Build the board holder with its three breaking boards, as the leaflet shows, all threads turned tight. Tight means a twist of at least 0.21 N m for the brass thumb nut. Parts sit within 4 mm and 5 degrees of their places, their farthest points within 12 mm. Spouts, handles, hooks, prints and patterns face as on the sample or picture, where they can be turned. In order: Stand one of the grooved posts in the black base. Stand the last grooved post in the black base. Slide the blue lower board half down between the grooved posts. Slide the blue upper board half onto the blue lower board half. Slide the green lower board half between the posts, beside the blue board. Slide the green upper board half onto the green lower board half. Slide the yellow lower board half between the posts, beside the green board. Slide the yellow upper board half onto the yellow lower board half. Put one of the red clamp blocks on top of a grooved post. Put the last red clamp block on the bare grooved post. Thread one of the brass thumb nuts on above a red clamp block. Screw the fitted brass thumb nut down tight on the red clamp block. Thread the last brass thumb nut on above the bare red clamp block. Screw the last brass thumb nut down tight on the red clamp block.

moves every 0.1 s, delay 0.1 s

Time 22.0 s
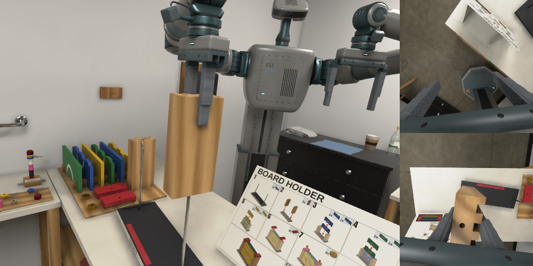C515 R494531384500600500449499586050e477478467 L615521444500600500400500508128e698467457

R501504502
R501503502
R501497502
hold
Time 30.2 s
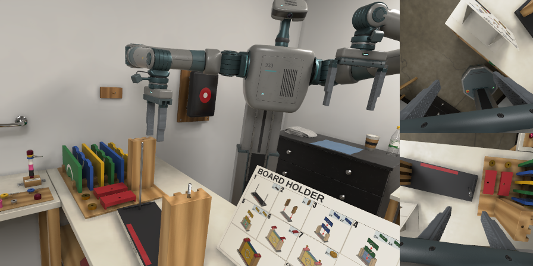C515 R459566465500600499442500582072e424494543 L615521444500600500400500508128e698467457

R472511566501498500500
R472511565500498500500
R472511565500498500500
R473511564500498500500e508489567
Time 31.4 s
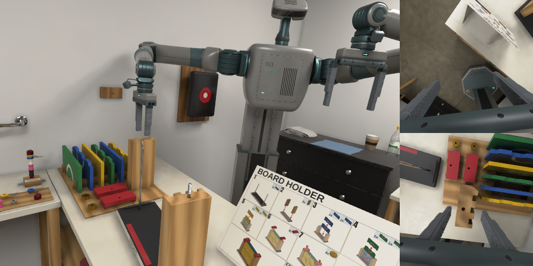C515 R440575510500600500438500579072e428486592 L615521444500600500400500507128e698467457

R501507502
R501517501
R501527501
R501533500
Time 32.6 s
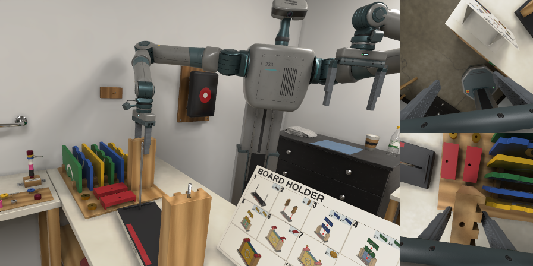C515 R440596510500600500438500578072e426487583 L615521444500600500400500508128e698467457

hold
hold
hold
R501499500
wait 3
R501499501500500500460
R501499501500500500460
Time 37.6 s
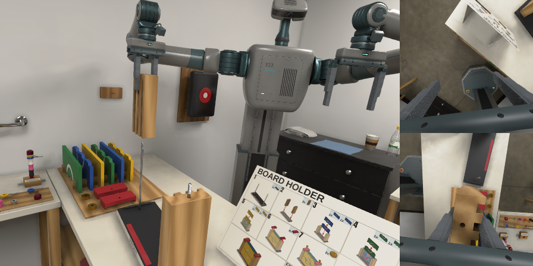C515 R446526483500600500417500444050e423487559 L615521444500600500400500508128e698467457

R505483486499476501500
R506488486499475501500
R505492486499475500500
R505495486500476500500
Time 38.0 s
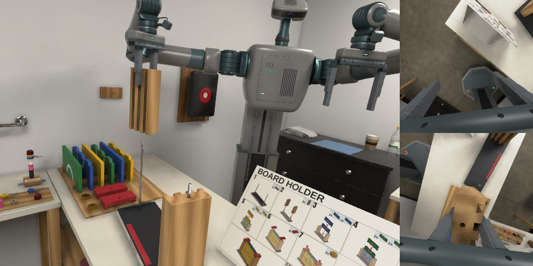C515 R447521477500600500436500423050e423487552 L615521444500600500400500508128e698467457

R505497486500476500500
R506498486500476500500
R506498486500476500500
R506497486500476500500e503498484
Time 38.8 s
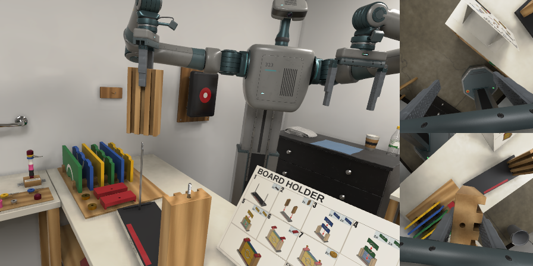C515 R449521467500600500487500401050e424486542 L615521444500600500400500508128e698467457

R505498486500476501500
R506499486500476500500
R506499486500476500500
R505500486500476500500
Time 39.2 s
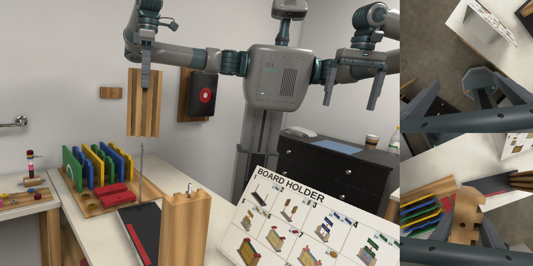C515 R450521462500600500515500401050e425487537 L615521444500600500400500508128e698467457

R505501487500476500500
R505501488500478500500
R505501490500482500500
R504500494500488500500
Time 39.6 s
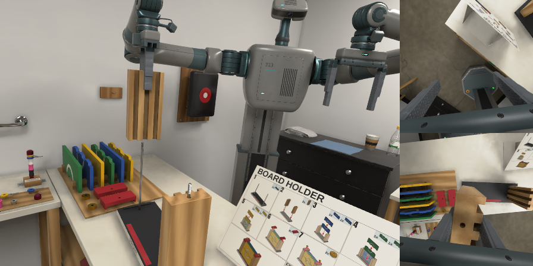C515 R451523456500600500544500410050e426487532 L615521444500600500400500508128e698467457

hold
hold
hold
hold
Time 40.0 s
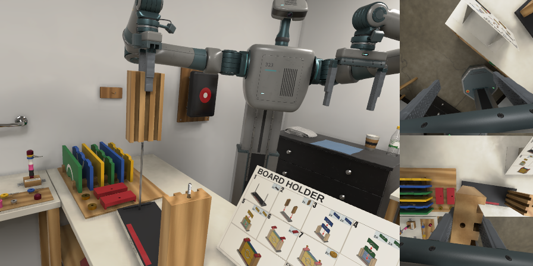C515 R452523455500600500551500414050e427488530 L615521444500600500400500508128e698467457

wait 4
R502496502
hold
hold
R502498502
R502500501
R502503501
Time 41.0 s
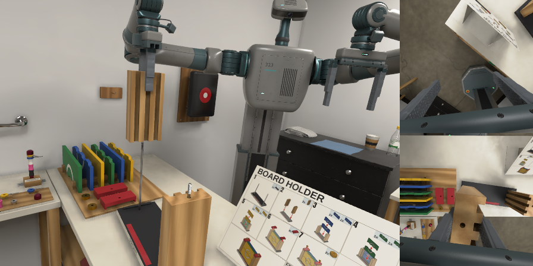C515 R452523455500600500551500414050e427487530 L615521444500600500400500508128e698467457

R501504501
R501504502
R501504502
R502504502
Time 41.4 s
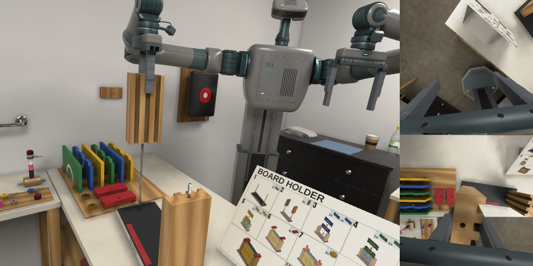C515 R452525455500600500551500414050e427488531 L615521444500600500400500508128e698467457

R502504502
R502504501
R501504501
R501504501
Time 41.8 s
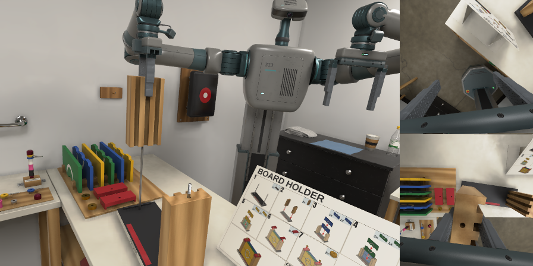C515 R452527455500600500551500414050e427489531 L615521444500600500400500508128e698467457

R502504502e500499501
R502504502
R502503502
R502503501
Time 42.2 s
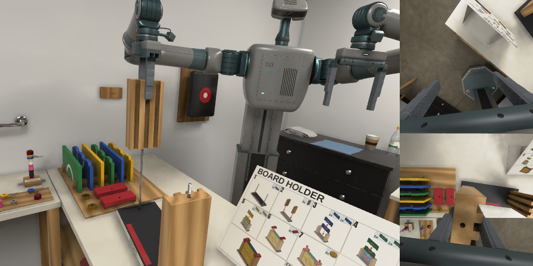C515 R452530455500600500551500414050e426489532 L615520444500600500400500508128e698467457

R502504501
R501504501
R501504502
R501502502
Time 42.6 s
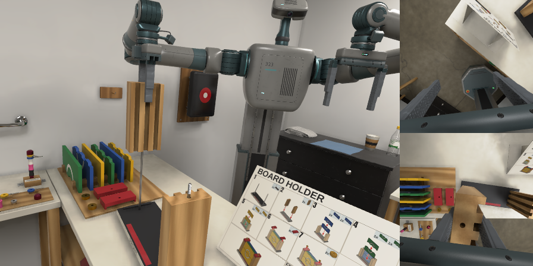C515 R452532455500600500551500414050e426489533 L615521444500600500400500508128e698467457

R502500502
hold
hold
hold
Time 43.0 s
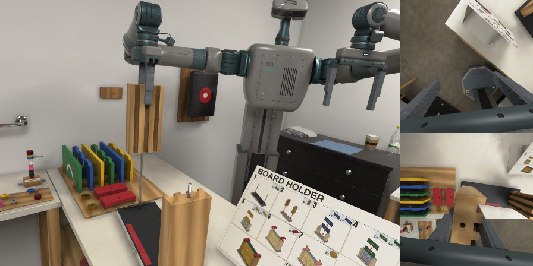C515 R452534455500600500551500414050e426490533 L615521444500600500400500508128e698467457

R502506501
R501517501
R501532501
R501543501
R502551502
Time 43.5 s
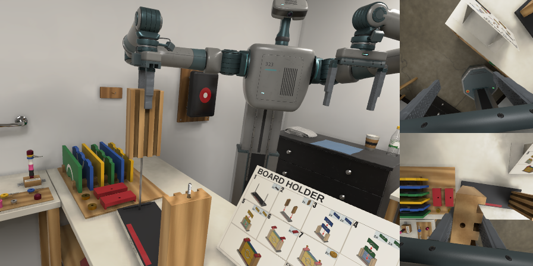C515 R452539455500600500551500414050e426491534 L615521444500600500400500508128e698467457

R501554502
R502555502
R501554501
R502554501
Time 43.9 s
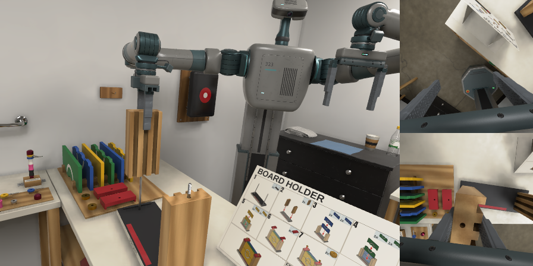C515 R451557455500600500551500414050e425495536 L615521444500600500400500508128e698467457

R502555501e502513495
R502555501e502512495
R501552501
R501543501
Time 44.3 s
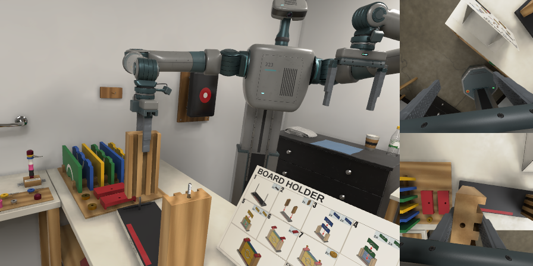C515 R452574455500600500551500414050e426499536 L615521444500600500400500508128e698467457

R501533501
R501522501
R501514501
R501507501
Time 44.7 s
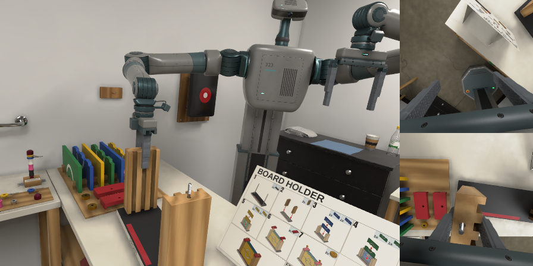C515 R452589455500600500551500414050e427503535 L615521444500600500400500508128e698467457

hold
hold
hold
R501500501500500501516
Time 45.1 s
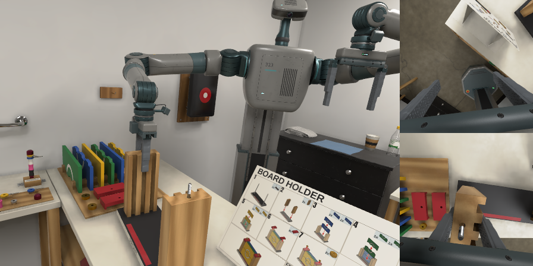C515 R452592455500600500551500414050e427504534 L615521444500600500400500508128e698467457

hold
hold
R501499502500500500500
R501493502
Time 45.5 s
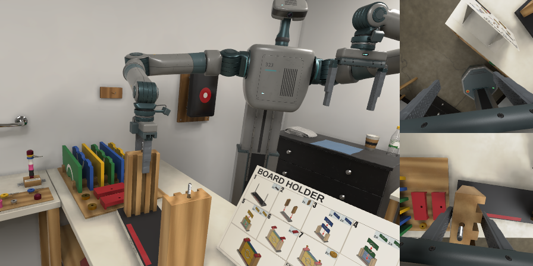C515 R452593455500600500551500414066e427504534 L615521444500600500400500508128e698467457

R501483502
R501468501
R502452501
R500440503500501500500
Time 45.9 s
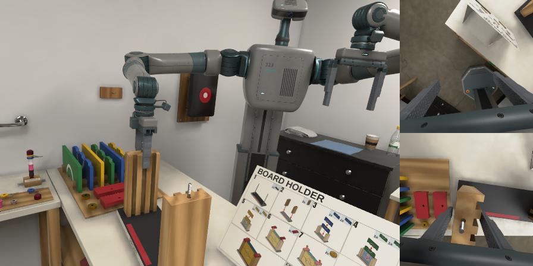C515 R452587455500600500551500414066e426503535 L615521444500600500400500508128e698467457

R495434506500502500500
R485440514500507500500
R472455524500513500500
R461474534501519500500
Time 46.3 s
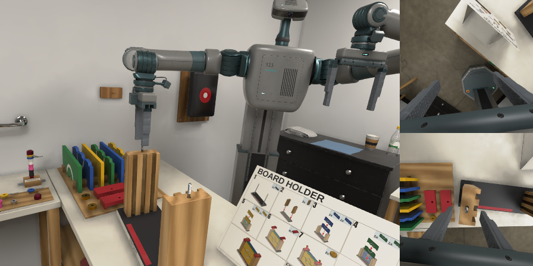C515 R449567457500600499547500412066e425497539 L615521444500600500400500508128e698467457

R454493539501522500500
R451505541500523500500
R449512542500524500500
R449514542500524500500
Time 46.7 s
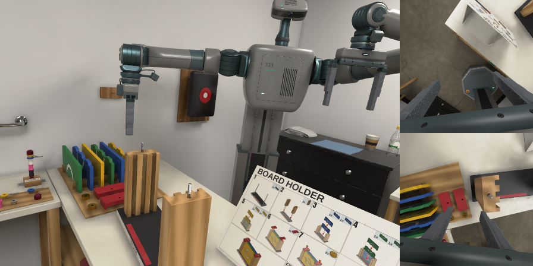C515 R434565470500600500524500403066e423493553 L615520444500600500400500508128e698467457

R450515542500524500500
R449515541500524501466
R449515541500524501500e501492532
R449515542500524501500e502494528
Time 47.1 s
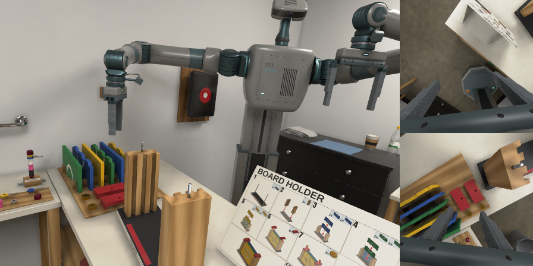C515 R417570484500600500496500400049e423488567 L615521444500600500400500508128e698467457

R449515542500524500500e503494526
R449515542500524500500e503494522
R449516542500524500500e502496516
R449515542500523501500
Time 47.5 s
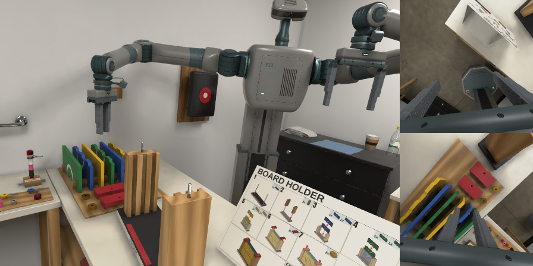C515 R402575496501600500473500404032e424486576 L615521444500600500400500508128e698467457

R449515542500524501500
R450515542500524501500
R449515542500524501500
R450514541500523501500
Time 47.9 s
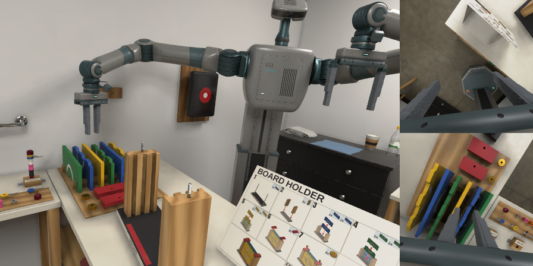C515 R384581511501600500445500417032e425485580 L615521444500600500400500508128e698467457

R451514540500522501500
R458512535500520501500
R467509528500516501500
R479505519500510501500
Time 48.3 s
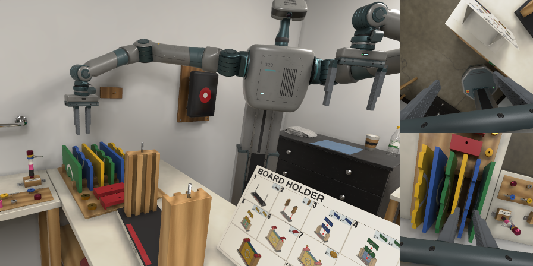C515 R368586524501600500426500433032e425485579 L615521444500600500400500508128e698467457

R489502511500505501500
hold
hold
R501499501
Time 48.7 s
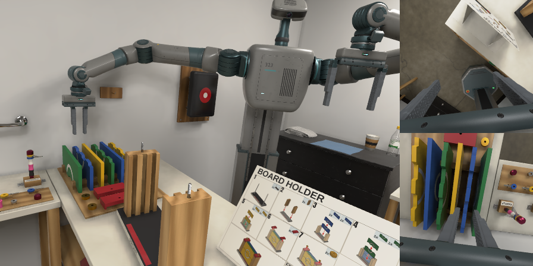C515 R364587528500600500422500438032e425486578 L615521444500600500400500508128e698467457

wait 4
R501499500
hold
hold
hold
B501501500
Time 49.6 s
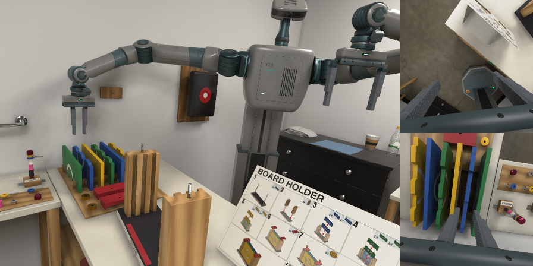C515 R364588528500600500422500438032e425486578 L615521444500600500400500508128e698467457

B506506500
B513512500
B516515500
B511510500
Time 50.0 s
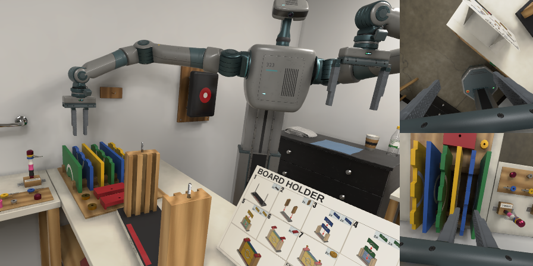C515 R366588525500600499422500438032e427486575 L618520441500600500400500508128e701467454

hold
hold
hold
hold
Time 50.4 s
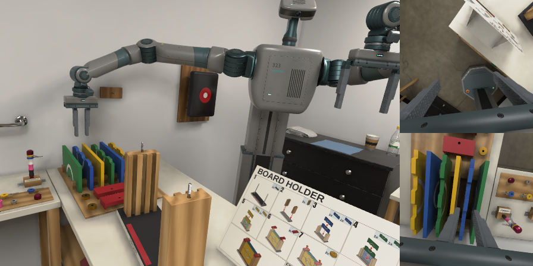C515 R369587521500600500422500438032e429486572 L620521438500600500400500507128e703467451

R502498499
hold
hold
hold
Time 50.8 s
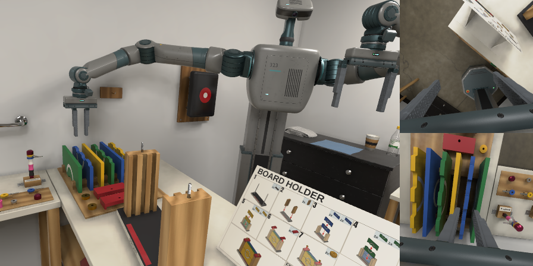C515 R368588522500600500422500438032e429486573 L620521438500600500400500508128e703467452

hold
hold
hold
hold
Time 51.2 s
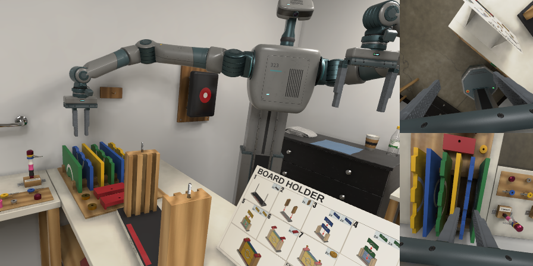C515 R368588522500600500422500438032e429486572 L620520438500600500400500508128e703467451

R502506500
R502516501
R502531501
R502542501 L500499502
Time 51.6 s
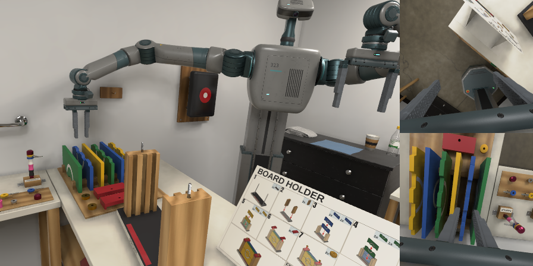C515 R369591522500600500422500438032e429487571 L620521438500600500400500508128e703467452

R502547500
R501546501
R501538501
R502528501
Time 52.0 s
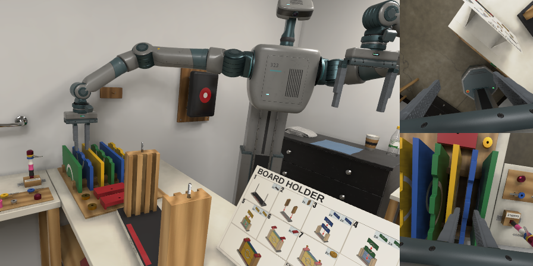C515 R369605522500600500422500438032e428492564 L620521438500600500400500508128e703467451

R502516501
hold
hold
R501499501
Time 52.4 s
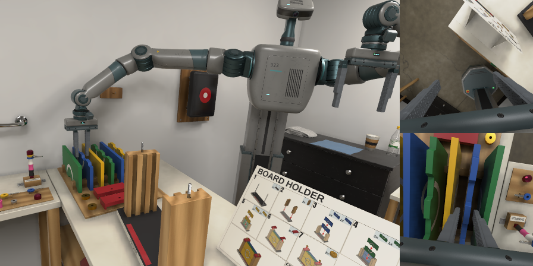C515 R369612522500600500422500438032e428495559 L620521438500600500400500508128e703467451

hold
hold
R501498500500500500468
hold
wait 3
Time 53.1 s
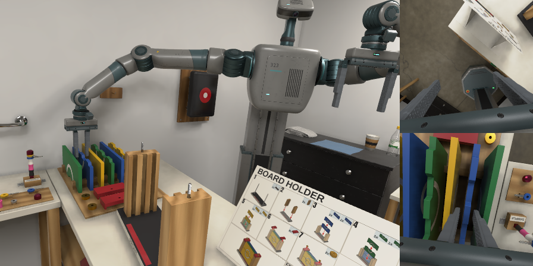C515 R369612522500600500422500438032e428495559 L620521438500600500400500508128e703467451

hold
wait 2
R501493501
R501482501
R502464501
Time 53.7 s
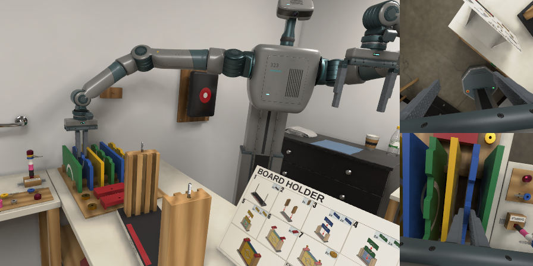C515 R369612522500600500422500438014e428495559 L620521438500600500400500508128e703467451

R503445502
R506432498
R513427493
R522431484500501500500
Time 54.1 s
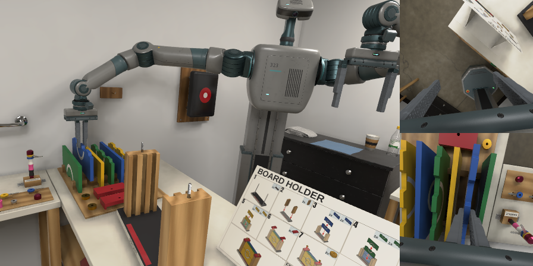C515 R369598521500600500422500438014e428489568 L620520438500600500400500508128e703467452

R531439475e504487520
R539446469499501500500e503493516
R543450465499502500500
R546452464
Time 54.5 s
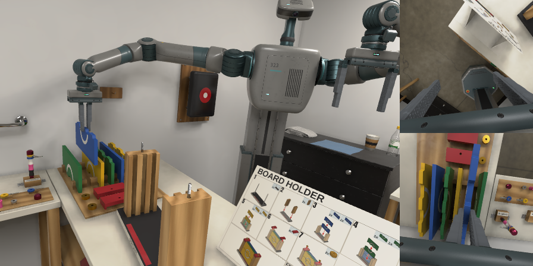C515 R378578514499600501421500439014e430483576 L620520438500600500400500508128e703467451

R547453464
R547453464499501499500
R547453463
R547454463499502499500
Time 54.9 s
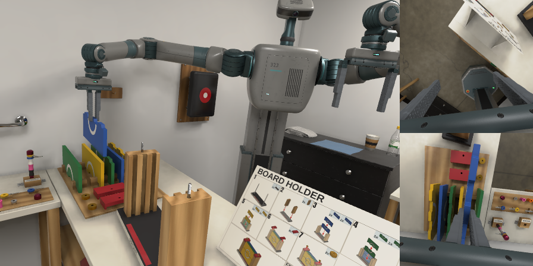C515 R392563502499600501420500440014e430482577 L620521438500600500400500508128e703467451

R548456463
R550460461500502500500
R552465460
R554472457500501500500
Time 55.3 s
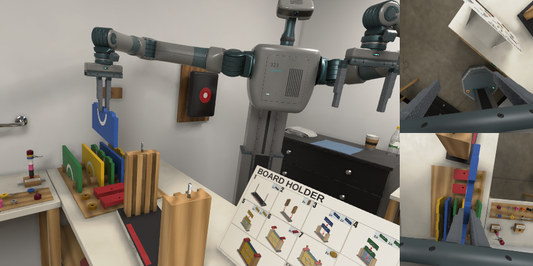C515 R407549489499600500419500442014e429483571 L620521438500600500400500508128e703467451

R556478456499501500500
R557482455499502499500
R557483455
R557485455500502499500
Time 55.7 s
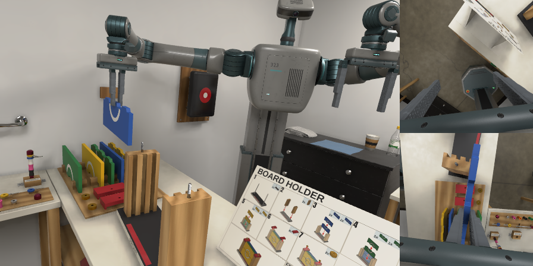C515 R424541473499600500418499443014e428487558 L620521438500600500400500508128e703467451

R558486455
R558488455500502500500
R558489455e512510438
R558490455499502500500e516508437
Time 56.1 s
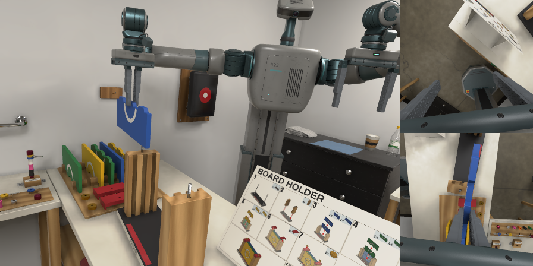C515 R442537458500600501416500445014e429492538 L620521438500600500400500508128e703467451

R559491455e519504437
R559493455499502500500e522500438
R558498455e525498439
R555509458500502500500e524494447
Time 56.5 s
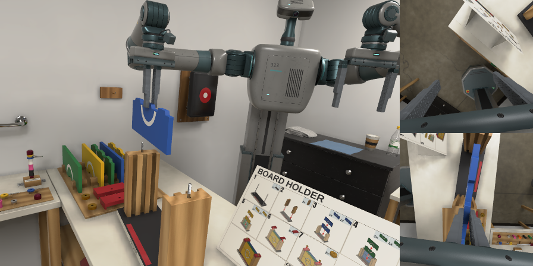C515 R458535444500600500415500447014e434494518 L620521438500600500400500508128e703467451

R549524462e523500455
R539533470e519506466
R528534479
R517526488
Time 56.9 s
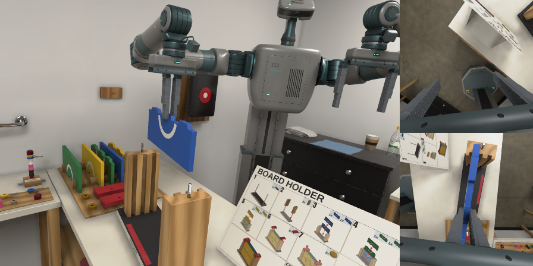C515 R475540429500600501414500449014e441494502 L620521438500600500400500508128e703467451

R509514496
hold
R502499501
hold
